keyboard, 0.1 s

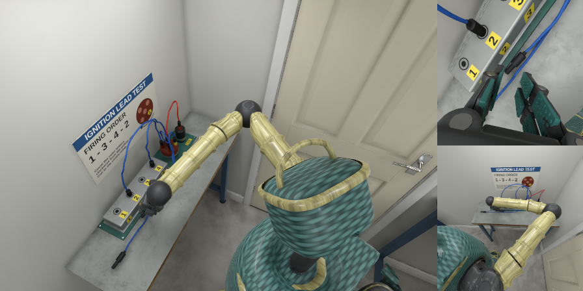R -269 1021 513, -36 91 21, 92 38 -7, 30. Base. Camera 1129, 2 76 65, 100 -3 0

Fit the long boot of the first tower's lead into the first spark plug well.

> a12 f1 s20 k5 e3 l2
